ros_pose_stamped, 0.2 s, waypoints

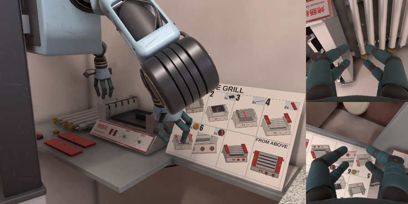R 323 -158 142, 44 14 -89, -53 84 -13, 36, tips 19 -26 131, 19 26 131, -19 26 131, -19 -26 131. L 361 427 162, 10 8 -99, -2 100 7, 30, tips 19 23 131, 19 -23 131, -19 -23 131, -19 23 131. Base. Camera -187 -763 445, 56 79 -24, 82 -58 -1
right_pose: {position: {x: 0.3226, y: -0.1578, z: 0.1422}, orientation: {x: -0.284, y: 0.929, z: 0.002, w: 0.238}}
right_gripper: {position: 0.0357}
right_thumb: {thumb_x: 0.0186, thumb_y: -0.0258, thumb_z: 0.1312}
right_index: {index_x: 0.0186, index_y: 0.0261, index_z: 0.1313}
right_middle: {middle_x: -0.0186, middle_y: 0.0261, middle_z: 0.1313}
right_ring: {ring_x: -0.0186, ring_y: -0.0258, ring_z: 0.1313}
left_pose: {position: {x: 0.3608, y: 0.4274, z: 0.1623}, orientation: {x: -0.010, y: 0.998, z: 0.037, w: 0.049}}
left_gripper: {position: 0.0298}
left_thumb: {thumb_x: 0.0186, thumb_y: 0.0232, thumb_z: 0.1306}
left_index: {index_x: 0.0186, index_y: -0.0229, index_z: 0.1309}
left_middle: {middle_x: -0.0186, middle_y: -0.0228, middle_z: 0.1309}
left_ring: {ring_x: -0.0186, ring_y: 0.0225, ring_z: 0.1308}
base: {forward: 0.0000, left: 0.0000, turn_left: 0.000}

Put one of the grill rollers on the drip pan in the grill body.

right_pose: {position: {x: 0.3224, y: -0.1585, z: 0.1428}, orientation: {x: -0.285, y: 0.928, z: -0.001, w: 0.241}}
right_gripper: {position: 0.0360}
right_thumb: {thumb_x: 0.0186, thumb_y: -0.0261, thumb_z: 0.1314}
right_index: {index_x: 0.0186, index_y: 0.0264, index_z: 0.1315}
right_middle: {middle_x: -0.0186, middle_y: 0.0264, middle_z: 0.1315}
right_ring: {ring_x: -0.0186, ring_y: -0.0261, ring_z: 0.1315}
left_pose: {position: {x: 0.3309, y: 0.4510, z: 0.0903}, orientation: {x: -0.124, y: 0.992, z: 0.002, w: 0.000}}
left_gripper: {position: 0.0291}
left_middle: {middle_x: -0.0186, middle_y: -0.0229, middle_z: 0.1308}
left_ring: {ring_x: -0.0186, ring_y: 0.0226, ring_z: 0.1308}
base: {forward: -0.0003, left: -0.0001, turn_left: 0.000}
